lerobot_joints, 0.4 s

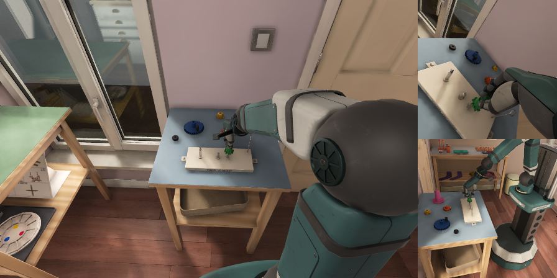R joints 0 3 126 14 0, 529 14 898, 0 0 -100, 100 0 0, 7, tips 15 35 124, 21 54 125, 4 60 126. Torso joints 480. Camera 21 161 1436, 71 -10 -70, -14 -99 0
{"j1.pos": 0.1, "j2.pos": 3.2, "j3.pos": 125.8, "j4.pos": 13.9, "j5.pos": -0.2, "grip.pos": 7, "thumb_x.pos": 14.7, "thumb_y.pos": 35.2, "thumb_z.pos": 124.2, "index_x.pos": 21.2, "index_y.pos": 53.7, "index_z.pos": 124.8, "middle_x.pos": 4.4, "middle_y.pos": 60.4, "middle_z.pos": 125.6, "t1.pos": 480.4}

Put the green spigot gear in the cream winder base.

{"j1.pos": 0.0, "j2.pos": 4.4, "j3.pos": 126.3, "j4.pos": 12.2, "j5.pos": -0.1, "grip.pos": 0, "thumb_x.pos": 18.7, "thumb_y.pos": 54.2, "thumb_z.pos": 117.2, "index_x.pos": 20.2, "index_y.pos": 44.7, "index_z.pos": 120.8, "middle_x.pos": 4.4, "middle_y.pos": 50.4, "middle_z.pos": 120.6, "t1.pos": 480.4}
